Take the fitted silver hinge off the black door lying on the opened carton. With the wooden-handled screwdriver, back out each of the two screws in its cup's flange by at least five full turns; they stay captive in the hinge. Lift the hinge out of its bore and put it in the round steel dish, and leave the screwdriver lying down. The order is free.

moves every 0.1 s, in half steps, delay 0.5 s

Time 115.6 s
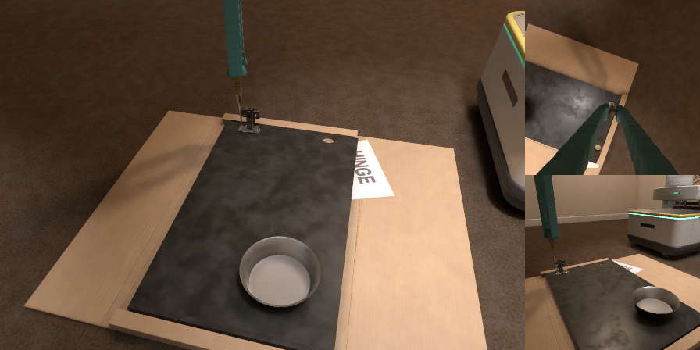C544 R483618468500600500508500600022e563412456

R503498499500586500500
R502498501500586500500
R500500500500584500500
R501500498500582500500
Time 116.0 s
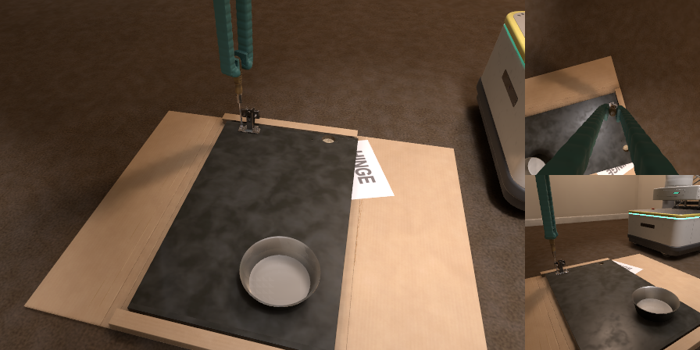C544 R483618469500600500565500576022e563412456

R501500498500582500500
R501498498499584502500
R501500498499584502500
R500498500500584500500
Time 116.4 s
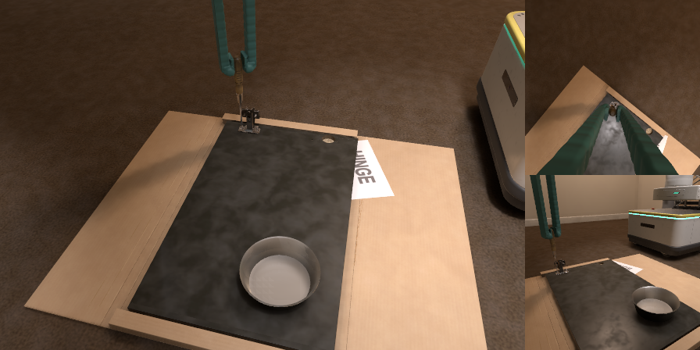C544 R484618468500600500597500524022e563412456

R500500500500584500500
R501500498500586500500
R499500497500584500500
R498500499500582500500
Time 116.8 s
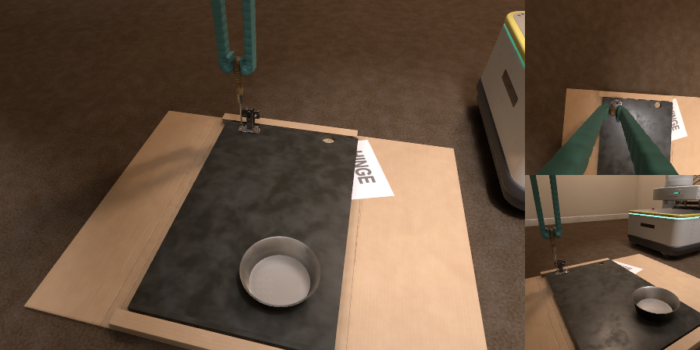C544 R484618468500600500593500464022e563412456

R500500500500578500500
R501504498500552500500
R503510499500518500500
R503510499500474500500
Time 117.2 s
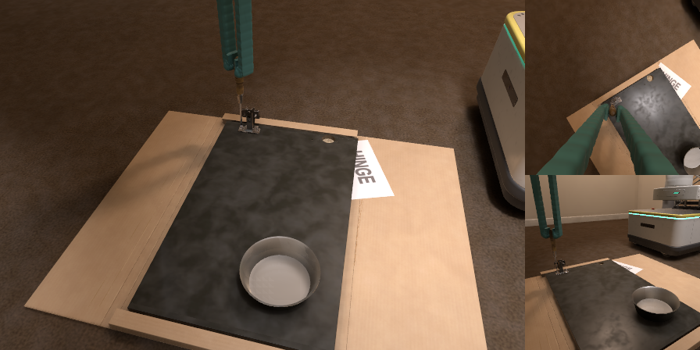C544 R484618468500600500555500416022e563412456

R504510502500438500500
R502510501500420500500
R502510501500414500500
R502510501500412500500
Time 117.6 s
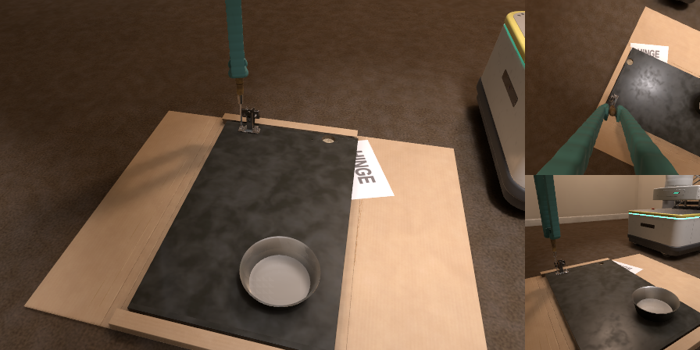C544 R484618468500600500506500400022e563412456

R502510501500412500500
R502510501500412500500
R502510501500412500500
R502510501500414500500
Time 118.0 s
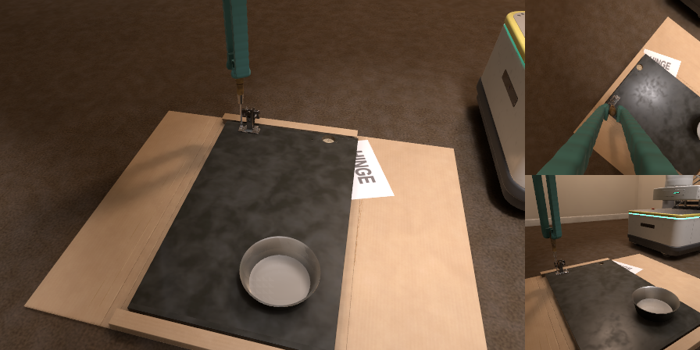C544 R484618468500600500539500408022e563412456

R502510501500414500500
R502510501500414500500
R502510501500414500500
R500510500501412498500
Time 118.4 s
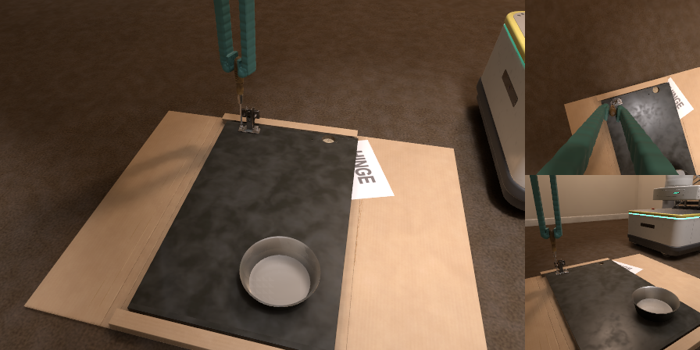C544 R484618468500600500585500448022e563412456

R500510500501412498500
R500510500500412500500
R502510501500412500500
R503510499500412500500
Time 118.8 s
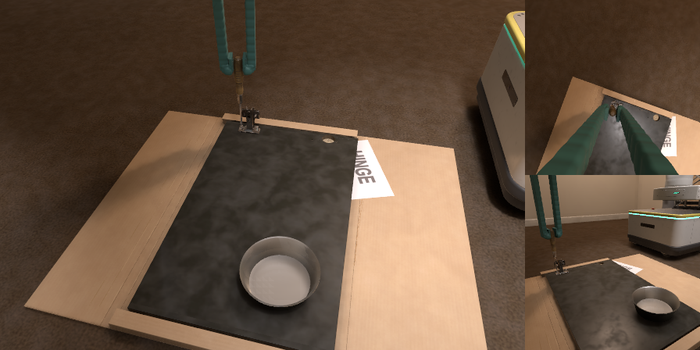C544 R484618468500600500600500506022e563412456

R501510498500412500500
R501510498501412498500
R501510498501412498500
R500510500500412500500
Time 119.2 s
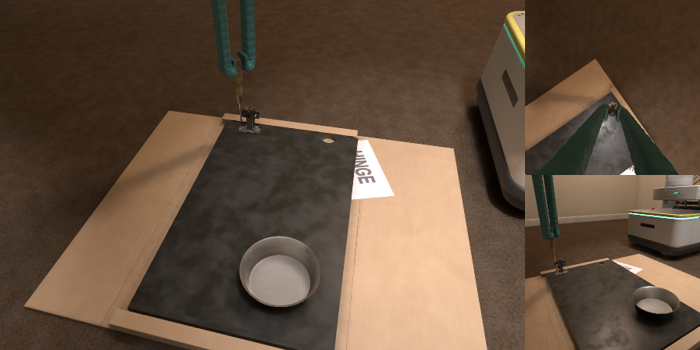C544 R484618468500600500578500563022e563412456

R500510500498412499500
R501510498501412498500
R503510499500412500500
R503510499500412500500
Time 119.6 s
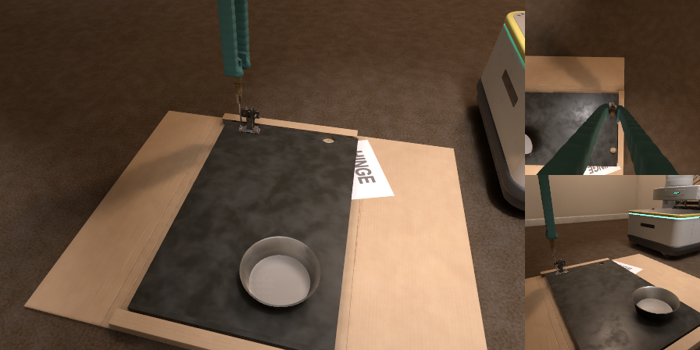C544 R483618468500600500526500596022e563412456

R503510499500412500500
R501510498501412498500
R501510498501412498500
R503510499500412500500
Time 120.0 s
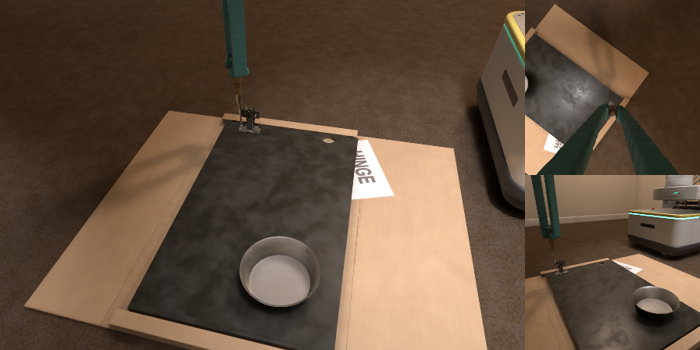C544 R483618468500600500465500594022e563412456

R504510497500412500500
R504510497500412500500
R503510499501412498500
R503510499500412500500
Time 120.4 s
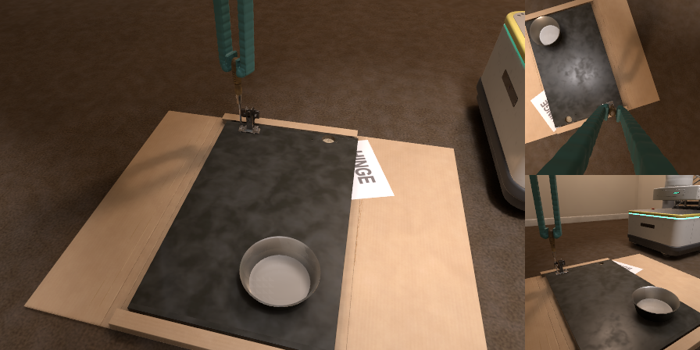C544 R483618468500600500417500556022e563412456

R503510499500412500500
R503510499500414500500
R503510499500414500500
R503510499500414500500
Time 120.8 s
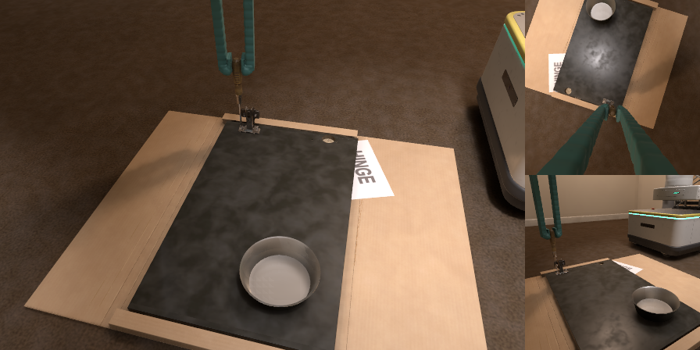C544 R483618468500600500400500497022e563412455

R503510499500416500500
R503510499500440500500
R502510501500472500500
hold
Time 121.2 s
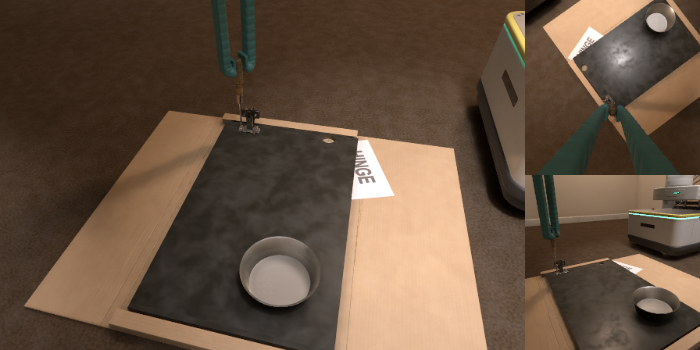C544 R483618468500600500421500439022e563412455

hold
R502504501
R500498500500504500500
R498496499500532500500
